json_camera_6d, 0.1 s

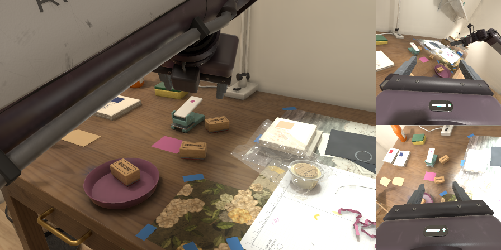R 11 -62 481, 6 30 95, 97 19 -12, 72. L -352 -121 596, 100 6 -2, -3 10 -100, 110. Camera 1107, -3 -89 -45
{"right": {"position": [0.011, -0.062, 0.481], "rotation": [0.213, -0.937, 0.278, 0.975, 0.186, -0.122], "gripper": 0.072}, "left": {"position": [-0.352, -0.121, 0.596], "rotation": [0.056, -0.994, -0.097, -0.026, 0.095, -0.995], "gripper": 0.110}}

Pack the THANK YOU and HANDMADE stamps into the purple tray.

{"right": {"position": [0.010, -0.061, 0.519], "rotation": [0.201, -0.884, 0.421, 0.977, 0.150, -0.151], "gripper": 0.072}, "left": {"position": [-0.352, -0.121, 0.596], "rotation": [0.055, -0.994, -0.098, -0.027, 0.096, -0.995], "gripper": 0.110}}
